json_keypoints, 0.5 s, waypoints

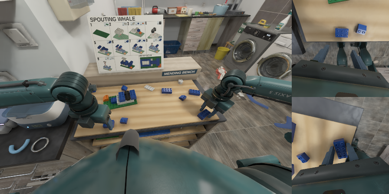R 342 -357 36, 0 0 -100, -91 -42 0, 38. L 305 146 95, 0 0 -100, -23 -97 0, 70. Base. Head -7 48. Camera 107 -10 464, 66 -9 -74, -13 -99 0
{"right": {"points": [342.8, -357.2, 156.1, 368.9, -344.7, 36.0, 316.0, -369.0, 36.1]}, "left": {"points": [304.1, 145.3, 214.7, 294.1, 101.7, 94.6, 315.2, 189.4, 94.8]}, "base": [0.0, 0.0, 0.000], "head": [-0.131, 0.839]}

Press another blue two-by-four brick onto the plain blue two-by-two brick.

{"right": {"points": [343.1, -356.9, 152.7, 369.3, -344.5, 32.7, 316.4, -368.8, 32.7]}, "left": {"points": [303.9, 145.1, 214.5, 293.9, 101.5, 94.4, 314.9, 189.3, 94.6]}, "base": [0.0, -0.2, 0.000], "head": [-0.130, 0.838]}
